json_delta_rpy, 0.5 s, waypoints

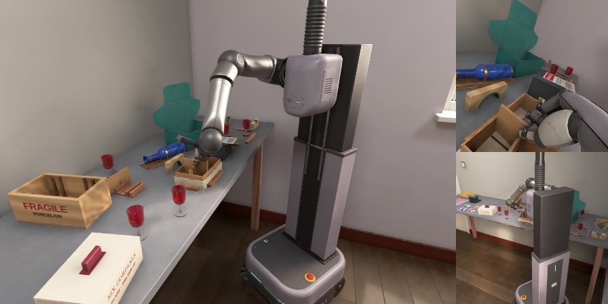R 488 -114 76, 23 -46 -86, -77 -63 14, 0, tips 12 34 105, 18 46 106, 4 45 105, -11 40 102. Base. Camera 886 632 468, -54 -75 -39, -81 59 0

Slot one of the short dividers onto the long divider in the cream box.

{"arm": {"position": {"x": -0.8, "y": -0.3, "z": -5.2}, "rotation": {"roll": 0.0, "pitch": 0.0, "yaw": 5.2}, "thumb": {"thumb_x": -2.2, "thumb_y": 17.8, "thumb_z": -7.2}, "index": {"index_x": -0.8, "index_y": -12.1, "index_z": -5.0}, "middle": {"middle_x": 0.1, "middle_y": -1.2, "middle_z": -1.1}, "ring": {"ring_x": 1.4, "ring_y": -4.7, "ring_z": -2.3}}, "base": {"forward": -0.1, "left": -0.1, "turn_left": 0.0}}
